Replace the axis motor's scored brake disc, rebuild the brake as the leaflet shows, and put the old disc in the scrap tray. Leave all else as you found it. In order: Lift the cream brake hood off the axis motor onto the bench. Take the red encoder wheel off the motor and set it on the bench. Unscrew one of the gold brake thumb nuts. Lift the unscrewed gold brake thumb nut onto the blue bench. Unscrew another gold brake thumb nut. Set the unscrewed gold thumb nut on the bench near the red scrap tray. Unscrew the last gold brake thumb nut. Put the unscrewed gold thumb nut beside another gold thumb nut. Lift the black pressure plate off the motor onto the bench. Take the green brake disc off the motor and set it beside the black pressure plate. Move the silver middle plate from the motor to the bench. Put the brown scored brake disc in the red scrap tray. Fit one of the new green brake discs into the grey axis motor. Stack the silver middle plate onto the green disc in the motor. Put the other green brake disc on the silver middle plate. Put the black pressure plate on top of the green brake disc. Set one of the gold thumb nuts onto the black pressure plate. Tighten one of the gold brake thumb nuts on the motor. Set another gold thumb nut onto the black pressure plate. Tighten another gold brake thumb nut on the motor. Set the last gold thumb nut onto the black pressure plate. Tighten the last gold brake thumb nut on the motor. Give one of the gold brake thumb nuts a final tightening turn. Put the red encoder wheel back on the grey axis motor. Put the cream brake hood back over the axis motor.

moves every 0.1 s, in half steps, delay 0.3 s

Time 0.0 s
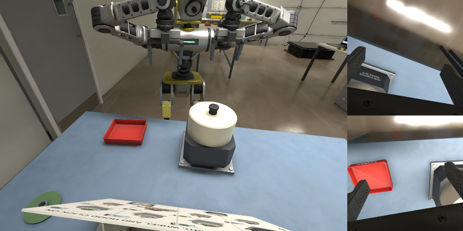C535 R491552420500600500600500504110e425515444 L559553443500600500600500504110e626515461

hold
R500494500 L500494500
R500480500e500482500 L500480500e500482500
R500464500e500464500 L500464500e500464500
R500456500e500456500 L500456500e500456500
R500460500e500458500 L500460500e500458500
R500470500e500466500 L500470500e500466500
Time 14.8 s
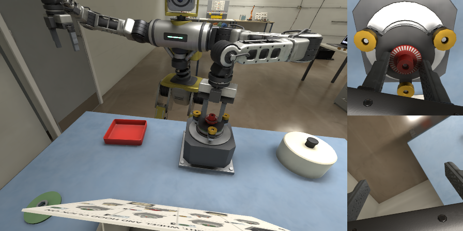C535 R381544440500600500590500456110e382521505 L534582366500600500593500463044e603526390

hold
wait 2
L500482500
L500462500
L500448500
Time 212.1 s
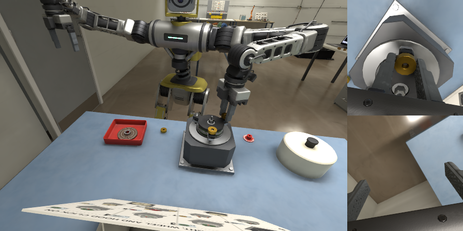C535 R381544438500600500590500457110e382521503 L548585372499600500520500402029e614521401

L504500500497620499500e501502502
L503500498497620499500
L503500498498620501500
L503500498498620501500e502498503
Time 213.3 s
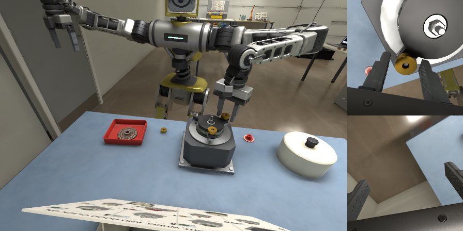C535 R382544438500600500590500457110e382521503 L549585372500600500428500570039e614522401

L500500500500406500500
L500500500500384500500
L501502502501380502500e498496501
L500500500500380500500
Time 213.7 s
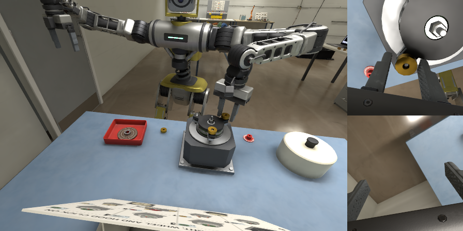C535 R382544438500600500590500457110e382521503 L549585372500600500419500559039e614522401

L498498501500382500500
L500500500502382499500
L500500500503380501500e500496500
L500500500500380500500
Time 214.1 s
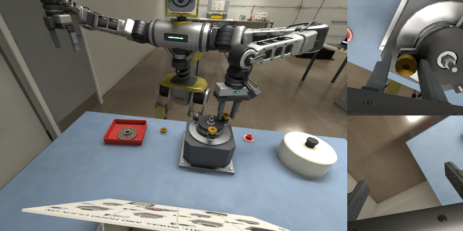C535 R382544438500600500590500457110e382521503 L549585372499600500403499475039e614521402

L500500500500380500500
L500500500500380500500e501494502
L500500500500380500500
L500500500503382501500
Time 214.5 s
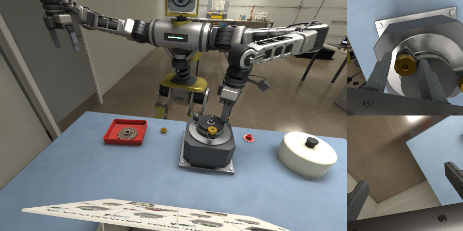C535 R382544438500600500590500457110e382520503 L549585372500600500459500409039e614521401

L500500500503382501500
L500500500500380500500e501494502
L500500500500380500500
L500500500500380500500
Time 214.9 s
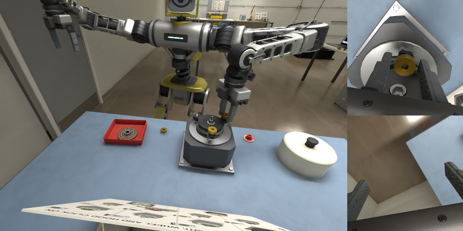C535 R382544438500600500590500457110e382521503 L549585372500600500535500406039e614521401

L500500500502380499500
L500500500501382502500e501498502
L500500500501382502500
L500500500500380500500
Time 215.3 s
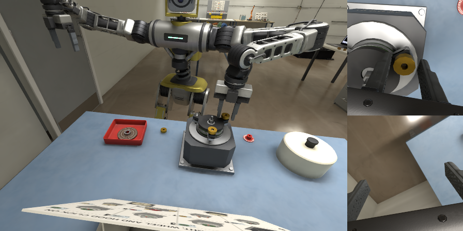C535 R382544438500600500590500457110e382521503 L549585372500600500598500480039e614520401

L500500500500380500500e497496499
L500500500500380500500
L500500500500388500481
L500500500500430500500
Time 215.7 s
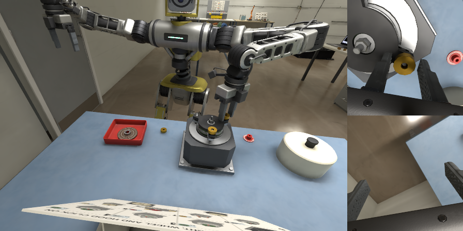C535 R382544438500600500590500457110e382521503 L549585372500600500577500564039e614520401

hold
hold
L500500500
hold
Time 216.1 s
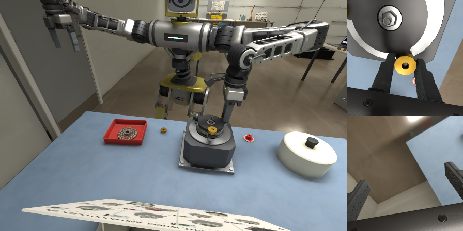C535 R382544438500600500590500457110e382521503 L549585372500600500513500599029e614520401

hold
L500500500500550500500e501494502
L500500500500600500500
L500500500500618500500
L500500500500618500500
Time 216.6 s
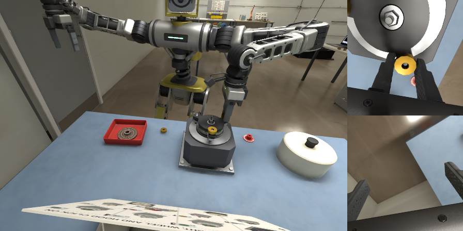C535 R382544438500600500590500457110e382521503 L549585372500600500512500599029e614520401

L501500502500618500500e500500500
L501500502500620500500
L501500502500620500500
L501500502500620500500e500502500
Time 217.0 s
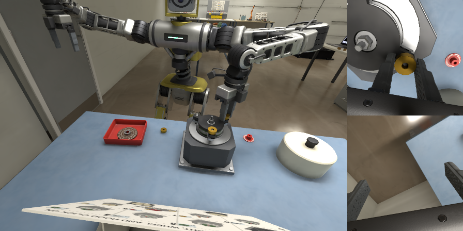C535 R382544438500600500590500457110e382521503 L549585371500600500580500560029e614520401

L501500502498620501500
L504500502498618501500e503498505
L504500502500618500500
L504500502499620498500
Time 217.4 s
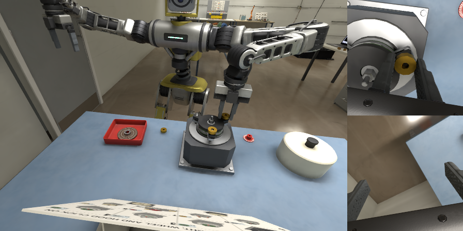C535 R381544438500600500590500457110e382521503 L548585371500600500593500464029e614520401

L504500502499620498500
L504500500499620498500e500500500
L504500500499620498500
L504500500499620498500
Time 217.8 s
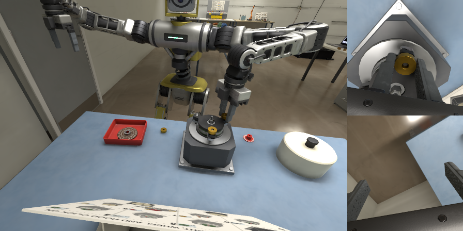C535 R381544438500600500590500457110e382521503 L548585372499600500530500405029e614521401

L504500500497618499500e501500502
L504500500497618499500
L503500498497620499500
L503500498497620499500
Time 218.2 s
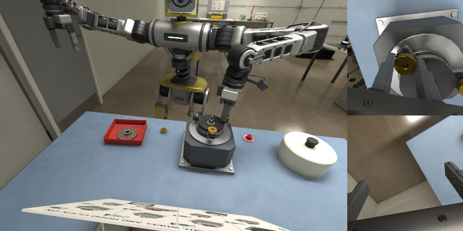C535 R381544438500600500590500457110e382521503 L548585372499600501454500411029e614521401

L503500498497620499500e505498504
L503500498498620501500
L503500498498618501500
L502500499498610501515
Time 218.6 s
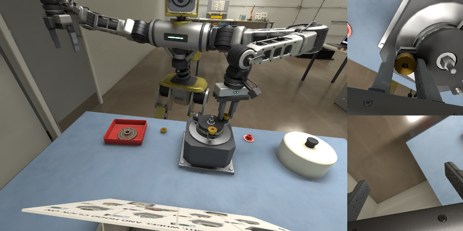C535 R382544438500600500590500457110e382521503 L548585372500600501402500480029e614522401

L502500499498570501510e502496503
hold
L499500498500504500500
L500500500500492500500
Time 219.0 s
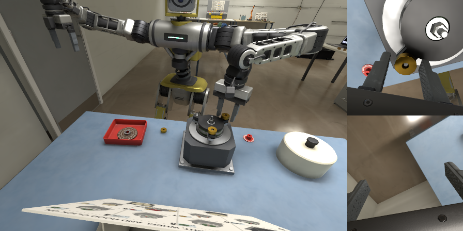C535 R382544438500600500590500457110e382521503 L549585372500600500426500567043e614522401

L500500500500450500500
L500500500500408500500
L500500500500388500500
L500500500500382500500e500498500
